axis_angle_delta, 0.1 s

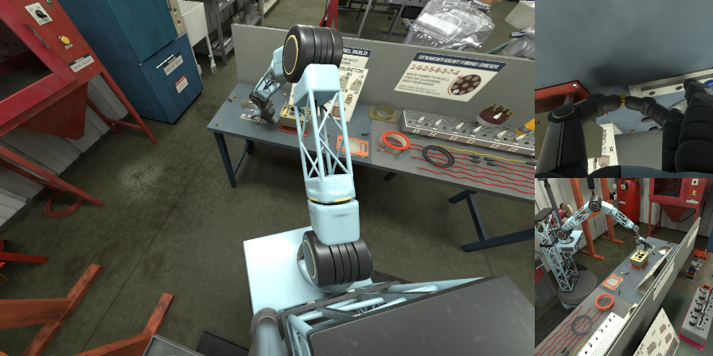R 925 -18 857, 37 -23 -90, 70 71 11, 4, tips 0 -17 158, 30 104 172, 0 11 160, -30 98 175. Base. Camera 24 189 1615, 53 -12 -84, -22 -98 0

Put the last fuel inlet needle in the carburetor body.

position: 0.1 0.0 4.0; rotation: 0.55 0.54 -0.64 9.4; gripper: 0.0; thumb: 0.0 0.3 -0.1; index: 0.0 -0.2 0.1; middle: 0.0 -0.4 -0.2; ring: 0.0 0.3 -0.2
base: 0.0 0.0 0.0
